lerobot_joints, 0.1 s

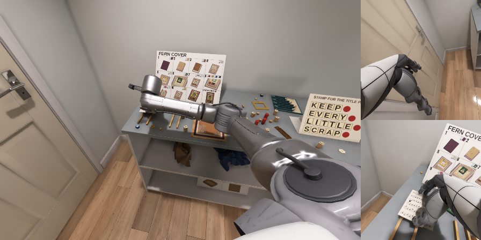R joints 54 39 -50 90 27 -82 97, 796 -204 59, 21 23 -95, 78 -62 2, 71, tips 12 8 134, 26 93 136, 6 99 135, -11 45 64. L joints -13 84 50 132 90 -92 35, 424 500 301, 0 0 -100, -100 0 0, 104, tips 9 10 133, 25 -112 135, 7 -113 135, -11 -113 131. Torso joints 650. Base. Head -29 41. Camera 129 -38 536, 65 -36 -66, -48 -88 0
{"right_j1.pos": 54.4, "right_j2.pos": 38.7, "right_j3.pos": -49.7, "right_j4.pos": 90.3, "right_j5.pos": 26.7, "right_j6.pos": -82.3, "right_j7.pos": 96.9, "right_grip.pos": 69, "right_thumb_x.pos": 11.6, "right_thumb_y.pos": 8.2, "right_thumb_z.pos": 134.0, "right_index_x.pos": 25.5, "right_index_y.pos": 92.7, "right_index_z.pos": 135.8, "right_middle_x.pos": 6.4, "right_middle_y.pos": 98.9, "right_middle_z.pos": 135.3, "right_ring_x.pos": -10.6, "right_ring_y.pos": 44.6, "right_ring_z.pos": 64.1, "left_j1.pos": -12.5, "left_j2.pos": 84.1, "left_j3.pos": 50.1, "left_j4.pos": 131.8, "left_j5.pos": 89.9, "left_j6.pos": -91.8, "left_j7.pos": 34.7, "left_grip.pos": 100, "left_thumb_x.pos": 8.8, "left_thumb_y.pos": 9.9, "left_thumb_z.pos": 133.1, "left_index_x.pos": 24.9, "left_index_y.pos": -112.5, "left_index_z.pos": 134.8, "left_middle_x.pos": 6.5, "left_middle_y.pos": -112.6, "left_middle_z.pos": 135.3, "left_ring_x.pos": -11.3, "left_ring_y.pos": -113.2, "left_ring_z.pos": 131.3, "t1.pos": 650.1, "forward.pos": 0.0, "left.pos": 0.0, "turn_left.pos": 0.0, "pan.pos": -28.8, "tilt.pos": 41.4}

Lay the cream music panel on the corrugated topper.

{"right_j1.pos": 50.0, "right_j2.pos": 44.2, "right_j3.pos": -46.9, "right_j4.pos": 98.2, "right_j5.pos": 27.6, "right_j6.pos": -83.9, "right_j7.pos": 96.6, "right_grip.pos": 54, "right_thumb_x.pos": 11.7, "right_thumb_y.pos": 10.6, "right_thumb_z.pos": 134.0, "right_index_x.pos": 25.5, "right_index_y.pos": 93.1, "right_index_z.pos": 135.8, "right_middle_x.pos": 6.4, "right_middle_y.pos": 95.4, "right_middle_z.pos": 135.2, "right_ring_x.pos": -10.6, "right_ring_y.pos": 44.1, "right_ring_z.pos": 64.9, "left_j1.pos": -12.5, "left_j2.pos": 84.2, "left_j3.pos": 50.2, "left_j4.pos": 131.9, "left_j5.pos": 89.9, "left_j6.pos": -91.8, "left_j7.pos": 34.8, "left_grip.pos": 100, "left_thumb_x.pos": 8.8, "left_thumb_y.pos": 9.9, "left_thumb_z.pos": 133.1, "left_index_x.pos": 24.9, "left_index_y.pos": -112.5, "left_index_z.pos": 134.8, "left_middle_x.pos": 6.5, "left_middle_y.pos": -112.6, "left_middle_z.pos": 135.3, "left_ring_x.pos": -11.3, "left_ring_y.pos": -113.2, "left_ring_z.pos": 131.3, "t1.pos": 650.0, "forward.pos": 0.1, "left.pos": 0.2, "turn_left.pos": 0.0, "pan.pos": -28.8, "tilt.pos": 41.4}
